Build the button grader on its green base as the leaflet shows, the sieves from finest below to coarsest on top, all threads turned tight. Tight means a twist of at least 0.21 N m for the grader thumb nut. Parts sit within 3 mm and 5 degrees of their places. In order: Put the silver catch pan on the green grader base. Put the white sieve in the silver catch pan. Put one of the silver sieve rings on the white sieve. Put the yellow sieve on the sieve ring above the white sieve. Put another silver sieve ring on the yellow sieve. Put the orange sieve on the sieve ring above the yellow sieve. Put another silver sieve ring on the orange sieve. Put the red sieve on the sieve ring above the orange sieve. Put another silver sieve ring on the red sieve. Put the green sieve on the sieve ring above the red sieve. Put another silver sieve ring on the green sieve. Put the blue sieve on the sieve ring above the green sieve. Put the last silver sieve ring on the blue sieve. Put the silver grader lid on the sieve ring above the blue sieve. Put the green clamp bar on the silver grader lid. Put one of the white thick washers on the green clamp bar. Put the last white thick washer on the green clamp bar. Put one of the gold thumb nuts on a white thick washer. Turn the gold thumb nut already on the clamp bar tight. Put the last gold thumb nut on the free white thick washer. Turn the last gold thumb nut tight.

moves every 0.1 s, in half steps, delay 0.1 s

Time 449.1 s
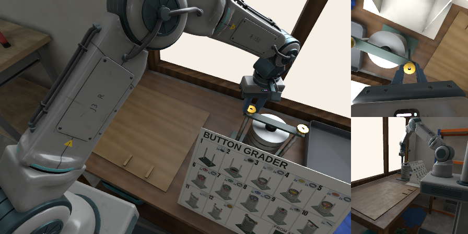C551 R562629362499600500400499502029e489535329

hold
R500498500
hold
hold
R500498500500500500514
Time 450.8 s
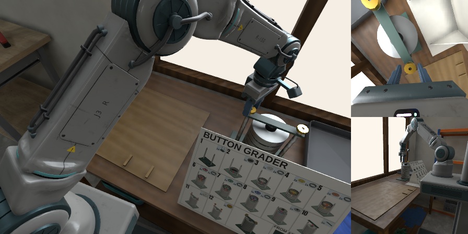C551 R562629362500600500430500428043e493533324

R501500498500390500500
R501500498500390500500
R500500500500388500500
R500500500500400500500e518498471
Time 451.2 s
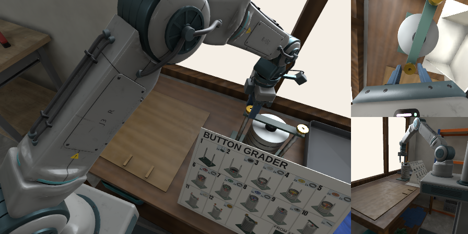C551 R562629362500600500501500400043e496532319

R500500500500420500500
R500500500500450500485
R500500500500476500500
hold
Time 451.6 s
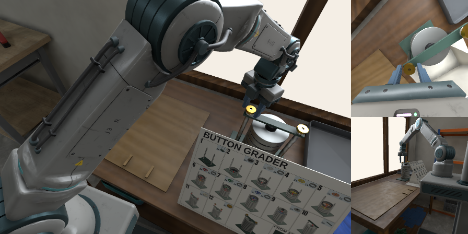C551 R562629362500600500556500417030e499532314

hold
R500500500500514500495
R500500500500534500500
R500500500500562500490
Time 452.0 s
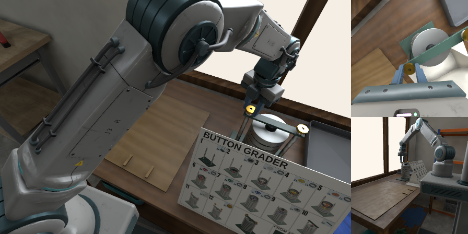C551 R562629362500600500556500417029e499532314

R500500500500588500490
R499500502500604500490
R499498502500610500500
R499498502500612500500
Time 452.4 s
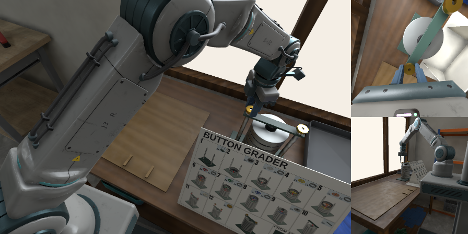C551 R562629362500600500503500400029e497532318

R499498502500612500500
R499498502500612500500
R500498504500612500500
R500498504500600500500
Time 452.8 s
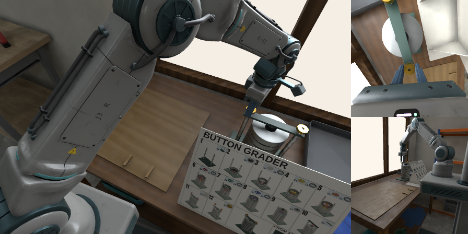C551 R562629362500600500432500427029e493533324

R500498504500578500500
R500498504500550500500
R501498506501524498500
hold
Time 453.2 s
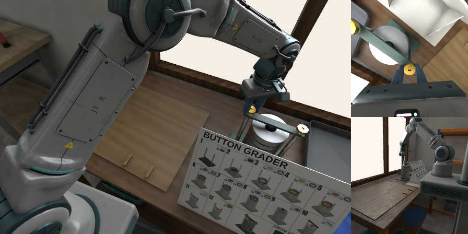C551 R562629362500600500403499475029e490534328

hold
R501498506500498500514
hold
hold
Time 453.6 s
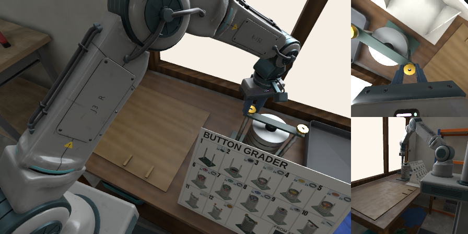C551 R562629362499600500402499479029e490534328

hold
R499500497501496498500
R501500498500474500500
R500500500500448500500
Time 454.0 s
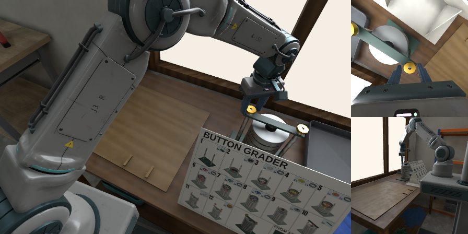C551 R562629362500600500403500477043e490534328

R500500500500414500500
R501500498500388500500e521492466
R499500497500376500500
R501500498500374500500
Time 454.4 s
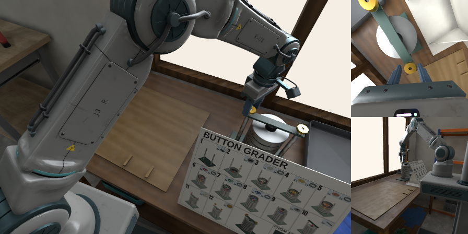C551 R562629362500600500429500430043e493533324

R500500500500372500500
R500498500500372500500
R501500498500372500500
R500500500500372500500
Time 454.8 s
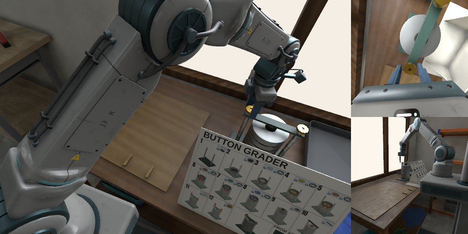C551 R562629362500600500510500400043e497532317

R498500499500372500500
R500500500500372500500
R500500500500374500500
R500500500500378500500
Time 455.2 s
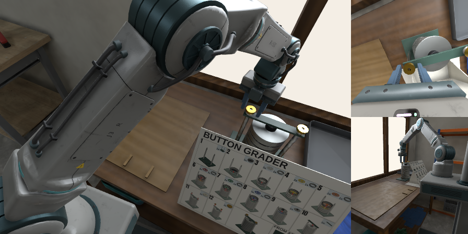C551 R562629362500600500584500446043e501532311

R500500500500398500500
R499500497500424500485
R500500500500458500500
R503500499
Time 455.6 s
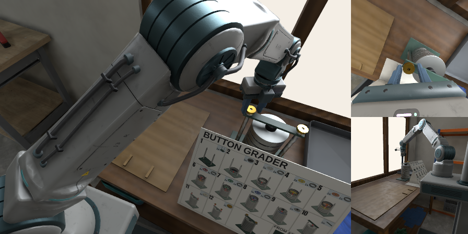C551 R562629362499600500599501515030e505534307

hold
R503500499501504498495
R503500499500522500500
R503500499498546499490
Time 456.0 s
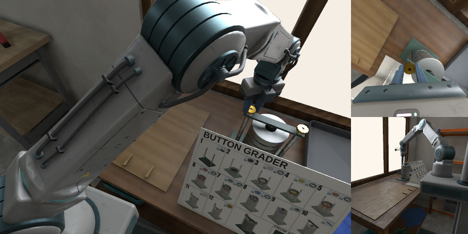C551 R562629362500600500598500522029e505534307

R503500499498578499490e489496514
R503500499500600500490
R502500501500612500500
R502500501500614500500
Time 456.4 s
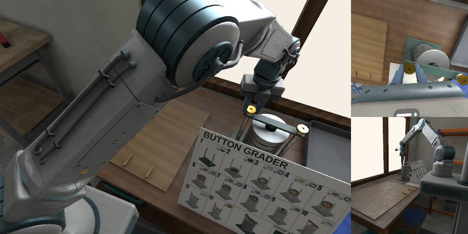C551 R562629362500600500597500475029e503533309

R502500501500614500500
R502500501500614500500
R502500501500614500500
R502500501500614500500
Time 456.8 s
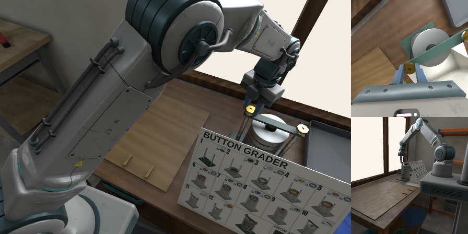C551 R562629362500600500551500414029e499532315

R502500501500614500500
R502500501500614500500
R502500501500614500500
R502498501500610500500
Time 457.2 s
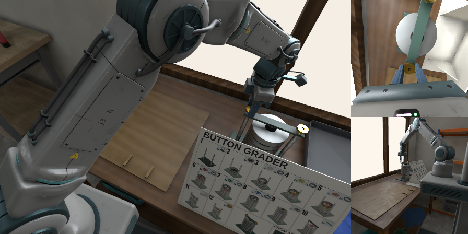C551 R562629362500600500475500403029e495532320

R502498501500592500500
R502498501500570500500
R501498503500542500500
hold
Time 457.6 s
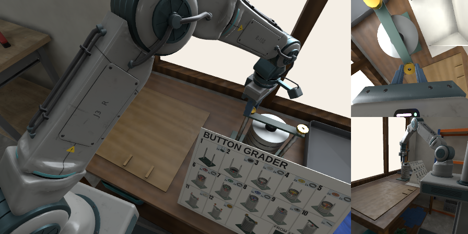C551 R562629362500600500423500436029e492533324

hold
hold
R502498504500504500514
hold
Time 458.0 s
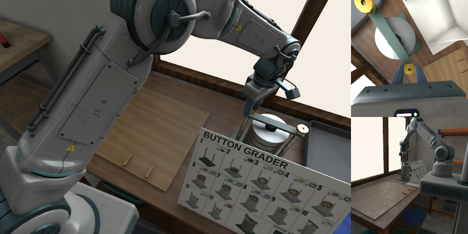C551 R562629362500600500419500441029e492533325

hold
hold
R499500497500490500500
R498500499500468500500
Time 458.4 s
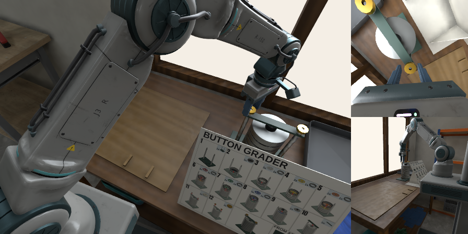C551 R562629362500600500419500442043e492534325

R500500500500440500500e513496480
R500500500500412500500
R501500498500396500500
R501500498500390500500
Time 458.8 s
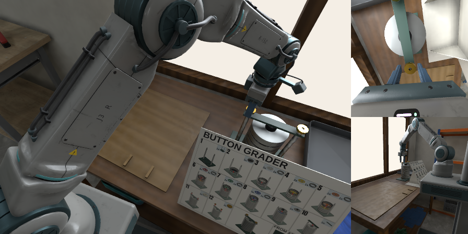C551 R562629362500600500455500411043e494533322

R500500500500388500500
R500498500500388500500
R500498500500388500500
R500500500500388500500
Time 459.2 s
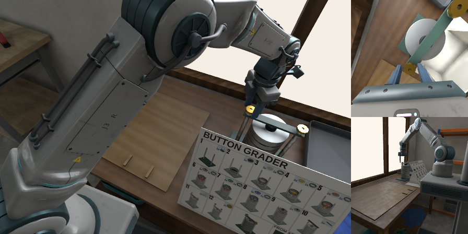C551 R562629362500600500531500405043e498532317

R500502500500390500500
R500500500500390500500
R500500500500400500500
R498500499500420500500
